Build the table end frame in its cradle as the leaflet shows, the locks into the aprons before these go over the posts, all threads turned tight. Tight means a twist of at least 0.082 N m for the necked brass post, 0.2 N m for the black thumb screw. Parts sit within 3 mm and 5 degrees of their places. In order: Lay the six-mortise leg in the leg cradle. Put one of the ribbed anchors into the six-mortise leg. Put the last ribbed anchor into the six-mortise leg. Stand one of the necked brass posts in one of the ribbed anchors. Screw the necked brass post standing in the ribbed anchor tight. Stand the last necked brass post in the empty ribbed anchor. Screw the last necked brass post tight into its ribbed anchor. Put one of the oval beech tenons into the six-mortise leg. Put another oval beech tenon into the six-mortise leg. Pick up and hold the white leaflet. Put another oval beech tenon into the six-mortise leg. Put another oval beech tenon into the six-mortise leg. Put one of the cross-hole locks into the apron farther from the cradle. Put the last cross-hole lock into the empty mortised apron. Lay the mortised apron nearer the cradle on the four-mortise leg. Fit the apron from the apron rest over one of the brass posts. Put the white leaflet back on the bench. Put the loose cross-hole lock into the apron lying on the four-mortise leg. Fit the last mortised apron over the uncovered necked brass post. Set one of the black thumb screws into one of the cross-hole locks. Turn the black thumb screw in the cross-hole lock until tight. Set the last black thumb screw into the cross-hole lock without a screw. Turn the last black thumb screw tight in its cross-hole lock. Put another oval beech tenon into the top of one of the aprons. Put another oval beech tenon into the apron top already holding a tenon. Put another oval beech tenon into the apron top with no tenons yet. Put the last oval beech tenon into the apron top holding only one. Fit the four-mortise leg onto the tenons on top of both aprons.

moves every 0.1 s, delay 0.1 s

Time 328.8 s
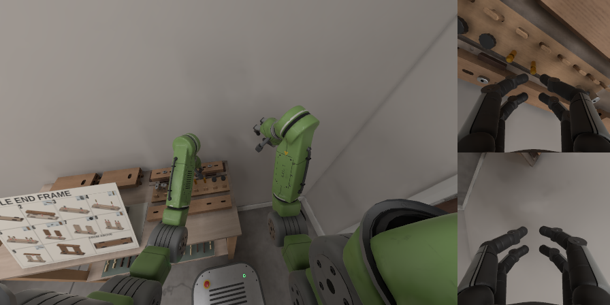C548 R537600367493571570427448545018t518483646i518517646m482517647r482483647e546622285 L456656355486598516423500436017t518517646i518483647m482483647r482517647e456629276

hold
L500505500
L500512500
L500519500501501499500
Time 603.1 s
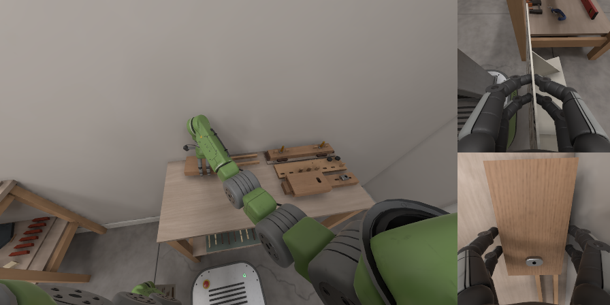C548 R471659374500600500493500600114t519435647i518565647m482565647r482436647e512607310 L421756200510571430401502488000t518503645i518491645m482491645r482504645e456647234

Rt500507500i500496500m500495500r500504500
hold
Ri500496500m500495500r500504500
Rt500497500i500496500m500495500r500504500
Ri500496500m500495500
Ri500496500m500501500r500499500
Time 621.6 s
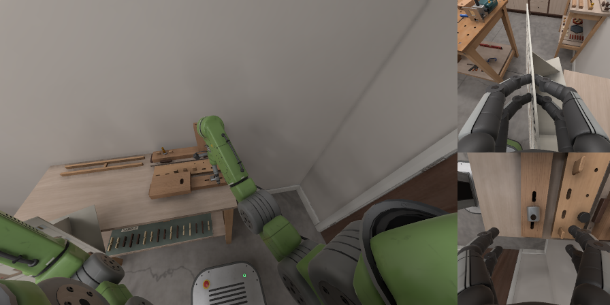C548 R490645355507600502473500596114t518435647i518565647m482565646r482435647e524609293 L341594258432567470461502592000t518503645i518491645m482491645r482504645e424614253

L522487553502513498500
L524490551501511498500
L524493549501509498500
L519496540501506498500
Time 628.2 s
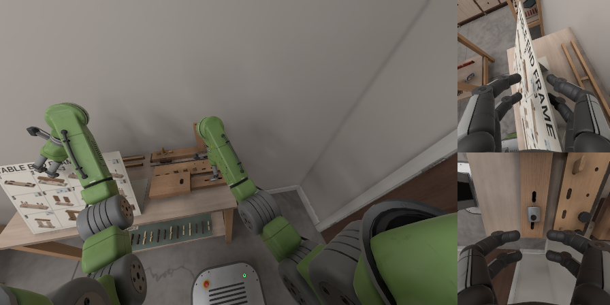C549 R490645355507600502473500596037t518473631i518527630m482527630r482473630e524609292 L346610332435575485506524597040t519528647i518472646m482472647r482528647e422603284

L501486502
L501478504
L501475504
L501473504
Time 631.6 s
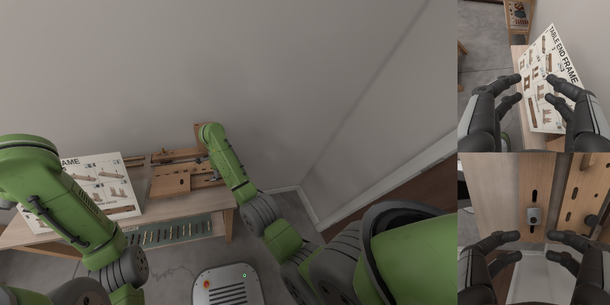C548 R490653355507600502471500596037t518473631i518527630m482527630r482473630e525612291 L373590299429568517506482598040t519528647i518472646m482472647r482528647e438614256

R501518499
R501519499
R501518499
R501515499
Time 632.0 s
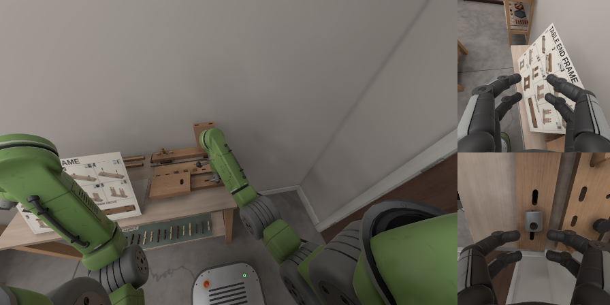C548 R490660355507600501472501596037t519473631i518527630m482527630r482473630e526616291 L373590299429568517506482598040t519528647i518472646m482472647r482528647e438614256

R501510499
R500504500
R501501499
R501500499
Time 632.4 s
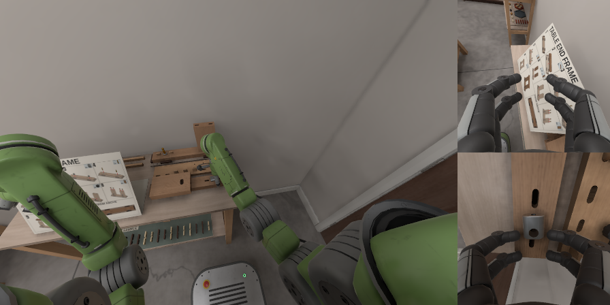C548 R490665355507600502471500596037t518473631i518527630m482527630r482473630e526619290 L373590299429568517506482598040t519528647i518472646m482472647r482528647e438614256

hold
Rt500504500i500497500m500498500r500502500
Rt500506500i500495500m500495500r500505500
hold
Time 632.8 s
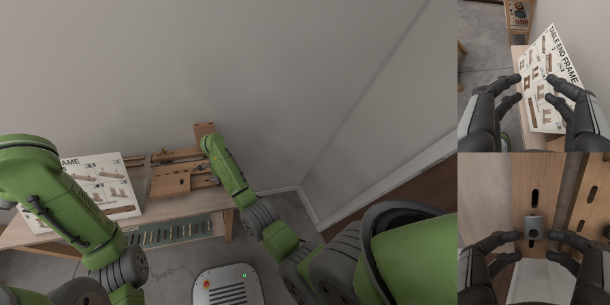C548 R490665355507600502471500596036t518474631i518526630m482527630r482473630e526619290 L373590299429568517506482598040t519528647i518472646m482472647r482528647e438614256

Ri500495500m500495500r500505500
Ri500495500m500496500r500505500
Rt500497499i500501500m500496500
Ri500501500m500496501r500504501
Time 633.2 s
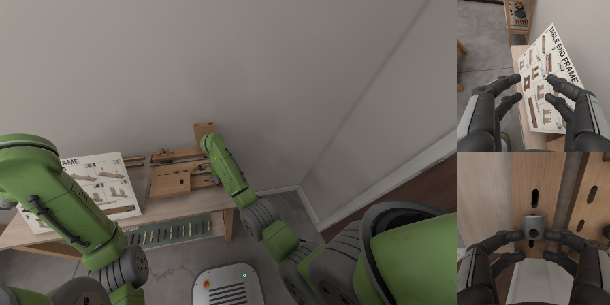C548 R490665355507600502471500596027t519479631i518522631m482521630r482479630e526619290 L373590299429568517506482598040t519528647i518472646m482472647r482528647e438614256

Rt500497500m500496501r500504501
Rm500495500r500505500
Rm500495500r500505500
Rm500495500r500506500
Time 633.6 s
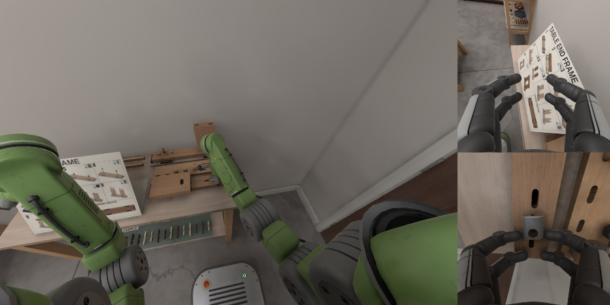C548 R490665355507600502471500596031t518475631i518523631m482516631r482484631e526619290 L373590299429568517506482598040t519528647i518472646m482472647r482528647e438614256

Rm500495500r500505500
Rm500495500r500505500
Rm500495500r500505500
Rm500495500r500505500
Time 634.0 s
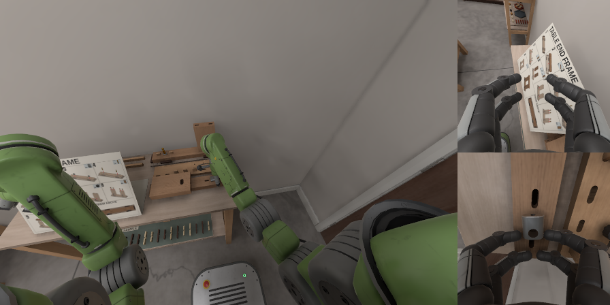C548 R490665355507600502471500596032t518475631i518523631m482511631r482490631e526619290 L373590299429568517506482598040t519528647i518472646m482472647r482528647e438614256

Rt500503500i500499500m500497500r500502500
Rt500507499i500495499m500497498r500503498
Rt500506500i500498500m500497500r500503500
Rm500499500r500501500
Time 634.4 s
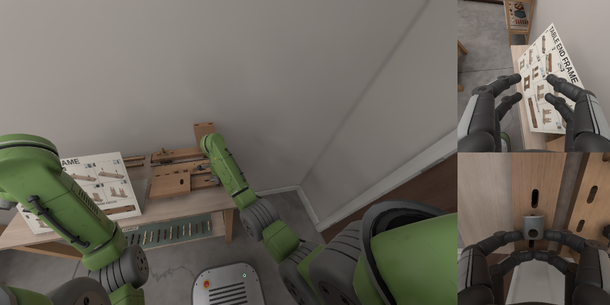C548 R490665355507600502471500596028t518478631i518522631m482507631r482493631e526619290 L373590299429568517506482598040t519528647i518472646m482472647r482528647e438614256

Rt500504499i500496498m500496498r500504498
Rt500506497i500492496m500493495r500507495
hold
Rt500506498i500491497m500492496r500508496
R501497499t500506498
R501495499
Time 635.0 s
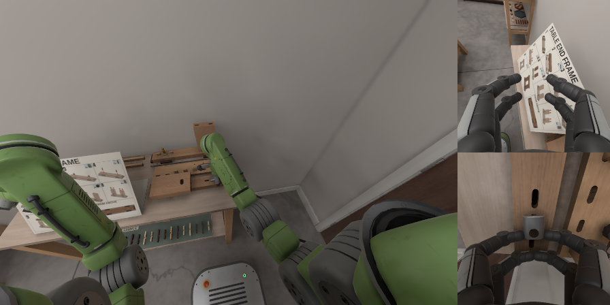C548 R490665355507600502471500596024t518481631i518521630m482506630r482494630e526619290 L373590299429568517506482598040t519528647i518472646m482472647r482528647e438614256

R501493499i500492497
R501491499
R501488499
R501487500
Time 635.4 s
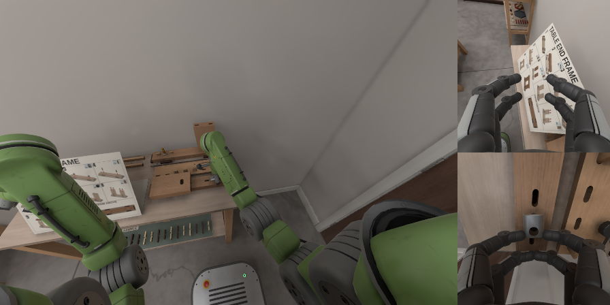C548 R490662355507600502471500596022t519482631i518520631m482506631r482494631e526618290 L373590299429568517506482598040t519528647i518472646m482472647r482528647e438614256

R500488500
R500489499
R501493499
R501497499
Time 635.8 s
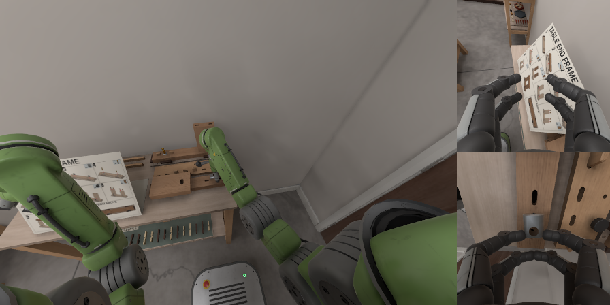C548 R490658355507600502471500596022t519482631i518520631m482506631r482494631e525615291 L373590299429568517506482598040t519528647i518472646m482472647r482528647e438614256

hold
hold
hold
R499486500501498502500 L509498511493506509500t500497500i500502500m500503500r500497500
R496472501502494504500 L517498522485513520500t500495500i500504500m500505500r500495500
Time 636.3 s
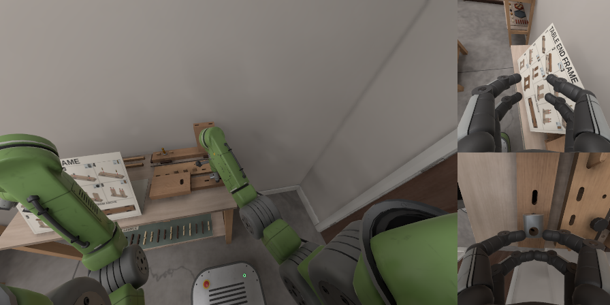C548 R490657355507600502471500596022t519482631i518520631m482506631r482494631e525615291 L373590299428568516506483598040t519528647i518472646m482472647r482528647e438614256

R492463503504485506500 L526504526480517529500t500495500m500505500r500495500
R489463504507477506500 L532510522479518534500t500495500i500504500m500505500r500495500
R486461504511472504500 L540514518479519537500i500504500
R485460503513471503500 L546515515480520538500t500499500i500501500m500501500r500499500
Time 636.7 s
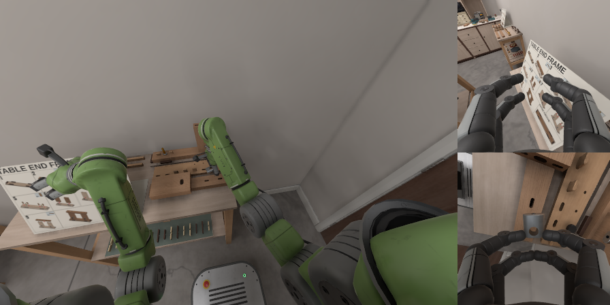C549 R486643357497599510449490586022t519482631i518520631m482506631r482494631e525610290 L383592310410539520529519594030t519522647i518476646m482478647r482522647e447626253

R485460503514470501500 L551520514482519537500t500495498i500506498m500507498r500493498
R486462503514470501500 L554526514484517535500t500499500i500502500m500501500r500499500
R486463503514469499500 L555532515486513533500
R488466502514469498500e500490495 L554535516488511531500t500502501
